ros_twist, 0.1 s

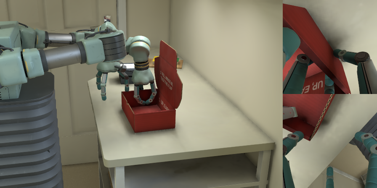R 428 117 86, 3 1 -100, -100 -4 -3, 120, tips 0 -69 146, 58 34 147, -58 34 147. L 575 119 25, 9 0 -100, -5 100 0, 9, tips 0 17 144, 7 -7 143, -8 -7 144. Base. Camera 257 -1328 641, 19 91 -37, 98 -21 0

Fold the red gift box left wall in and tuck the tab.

right_twist: {linear: {x: 0.000, y: 0.000, z: 0.000}, angular: {x: 0.00, y: 0.00, z: 0.00}}
right_gripper: {position: 0.122}
right_thumb: {thumb_x: 0.000, thumb_y: 0.011, thumb_z: 0.000}
right_index: {index_x: 0.000, index_y: 0.000, index_z: 0.000}
right_middle: {middle_x: 0.000, middle_y: 0.000, middle_z: 0.000}
left_twist: {linear: {x: 0.003, y: 0.001, z: 0.004}, angular: {x: -0.12, y: 0.13, z: -0.05}}
left_gripper: {position: 0.031}
left_thumb: {thumb_x: 0.000, thumb_y: 0.028, thumb_z: 0.008}
left_index: {index_x: 0.016, index_y: -0.008, index_z: 0.008}
left_middle: {middle_x: -0.023, middle_y: -0.004, middle_z: 0.003}
cmd_vel: {linear: {x: 0.000, y: 0.000}, angular: {z: 0.00}}
